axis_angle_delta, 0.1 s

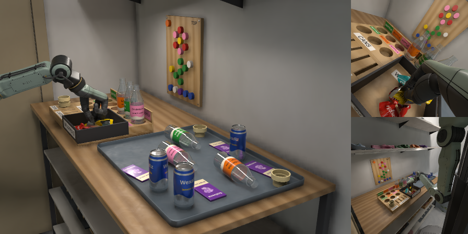R 345 -311 52, 0 0 -100, 90 -43 0, 0, tips 19 47 149, 30 61 150, 8 63 150, -13 51 70. Base. Camera -825 -1163 523, 87 38 -31, 40 -92 0

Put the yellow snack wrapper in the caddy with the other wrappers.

position: 0.0 0.0 0.1; gripper: 3.3; thumb: 0.0 -2.0 -0.1; index: 0.1 2.1 0.0; middle: 0.0 2.0 0.0; ring: 0.0 -0.1 0.8
